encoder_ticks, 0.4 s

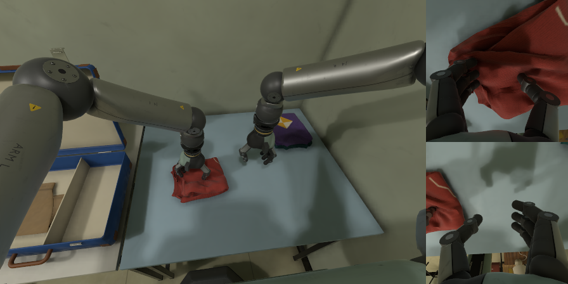R joints 111 35 -128 105 -61 10 -113, 520 -220 871, 0 0 -100, 0 -100 0, 53, tips 0 -36 145, 23 35 147, 0 35 147, -23 35 147. L joints 100 0 -130 85 -54 11 -121, 531 24 787, 3 7 -100, -44 -90 -7, 70, tips 0 47 144, 23 -44 147, 0 -40 147, -23 -41 147. Torso joints 708. Base. Head -7 49. Camera 133 -11 1431, 65 -8 -75, -12 -99 0
3310,2446,589,3239,1351,2163,760,53,0,-36,145,23,35,147,0,35,147,-23,35,147,3186,2051,566,3015,1429,2174,670,70,0,47,144,23,-44,147,0,-40,147,-23,-41,147,708,0,0,2048,1970,2603

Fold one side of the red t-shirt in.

3310,2446,589,3239,1351,2163,759,54,0,-37,145,23,35,147,0,34,147,-23,35,147,3186,2059,563,3018,1436,2173,660,83,0,55,144,23,-50,147,0,-45,147,-23,-45,147,708,0,0,2048,1971,2602
